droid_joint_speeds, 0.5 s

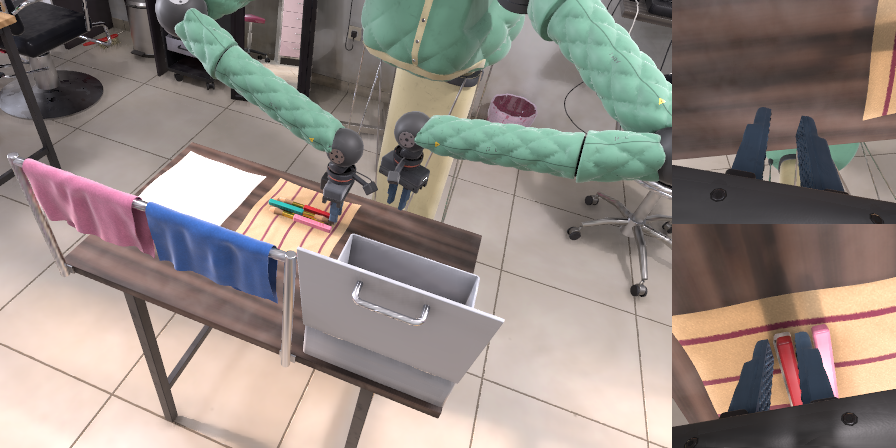R joints 76 18 -113 111 66 -71 -6, 539 95 798, 0 0 -100, 96 28 0, 20. L joints 68 59 -104 136 57 -77 79, 457 218 862, 0 0 -100, -7 -100 0, 23. Torso joints 781. Camera 1330 587 1653, -62 -38 -69, -60 80 10

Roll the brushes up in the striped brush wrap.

[0.04, 0.02, 0.03, 0.05, 0.04, -0.04, 0.01, 0.82, 0.00, 0.00, 0.01, 0.00, 0.00, 0.00, 0.04, 0.68, 0.000]
